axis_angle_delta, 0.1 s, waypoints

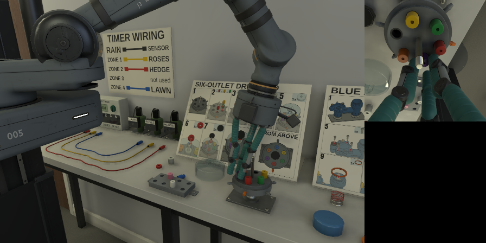R 424 336 87, -21 -13 -97, 85 -51 -12, 17. Base. Camera 614 -211 388, -52 81 -28, 85 53 -4

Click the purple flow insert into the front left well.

position: 0.0 0.1 -0.7; rotation: -0.26 0.91 0.33 0.4; gripper: 0.9
base: 0.0 0.0 0.0
